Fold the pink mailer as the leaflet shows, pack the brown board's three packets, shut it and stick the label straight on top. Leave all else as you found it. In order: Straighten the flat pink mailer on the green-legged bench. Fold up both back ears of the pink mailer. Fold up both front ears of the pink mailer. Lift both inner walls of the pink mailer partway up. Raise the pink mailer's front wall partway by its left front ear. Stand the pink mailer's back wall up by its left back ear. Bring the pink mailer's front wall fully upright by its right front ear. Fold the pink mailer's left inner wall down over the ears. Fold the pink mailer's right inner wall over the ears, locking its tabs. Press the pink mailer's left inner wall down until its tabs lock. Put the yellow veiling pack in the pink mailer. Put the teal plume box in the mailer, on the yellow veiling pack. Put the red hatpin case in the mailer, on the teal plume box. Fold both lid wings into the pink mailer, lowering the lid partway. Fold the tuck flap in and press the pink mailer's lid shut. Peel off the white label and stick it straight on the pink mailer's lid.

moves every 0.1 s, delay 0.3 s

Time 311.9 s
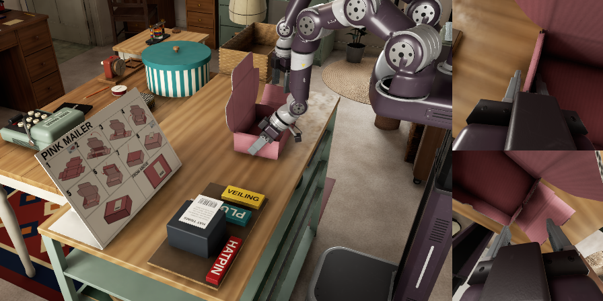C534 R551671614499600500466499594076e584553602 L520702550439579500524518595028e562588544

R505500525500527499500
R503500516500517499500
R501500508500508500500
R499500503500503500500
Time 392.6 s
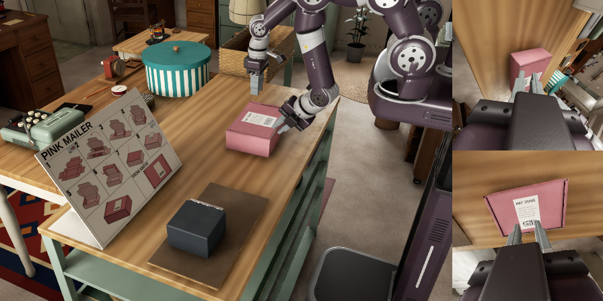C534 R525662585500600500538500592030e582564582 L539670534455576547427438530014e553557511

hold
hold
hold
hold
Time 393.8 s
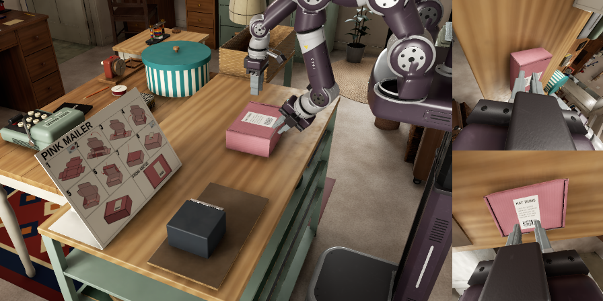C534 R525662585500600500538500592030e582564582 L539670534455576547427438530014e553557511

done
